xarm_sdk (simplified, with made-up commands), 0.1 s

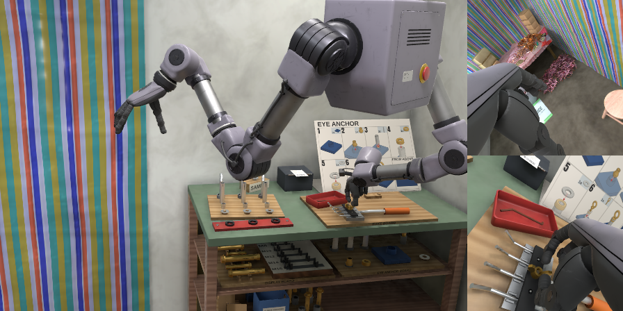R 229 -343 53, 0 0 -100, 66 -75 0, 6, tips 15 31 107, 22 60 108, 5 45 63, -12 43 56, -28 40 51. L 507 353 383, 5 0 -100, -68 -73 -4, 96, tips 15 12 123, 26 -105 124, 5 -106 125, -16 -106 122, -40 -102 103. Base. Camera -596 1169 704, 65 -70 -28, -73 -69 3
right.set_servo_cartesian([229.5, -342.9, 52.8, 179.9, -0.2, 41.6])
right.set_gripper_position(57)
right.move_thumb(14.6, 30.6, 107.0)
right.move_index(22.0, 59.6, 108.2)
right.move_middle(5.0, 44.6, 63.1)
right.move_ring(-11.8, 42.6, 55.7)
right.move_little(-27.7, 40.0, 50.7)
left.set_servo_cartesian([506.6, 352.9, 382.8, -178.0, -2.1, -42.8])
left.set_gripper_position(850)
left.move_thumb(15.0, 12.0, 123.1)
left.move_index(25.9, -105.4, 124.4)
left.move_middle(5.0, -106.2, 125.3)
left.move_ring(-16.1, -106.3, 121.7)
left.move_little(-39.7, -102.0, 103.2)
base.move(0.0, 0.0, 0.0)

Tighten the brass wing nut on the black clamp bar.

right.set_servo_cartesian([229.5, -342.9, 55.8, 179.9, -0.2, 43.6])
right.set_gripper_position(79)
right.move_thumb(14.6, 29.6, 108.0)
right.move_index(22.0, 62.9, 108.6)
right.move_middle(5.0, 43.6, 70.1)
right.move_ring(-11.7, 40.6, 61.7)
right.move_little(-26.7, 38.0, 55.7)
left.set_servo_cartesian([506.7, 353.2, 382.9, -177.9, -2.1, -42.8])
base.move(-0.1, -0.1, 0.0)
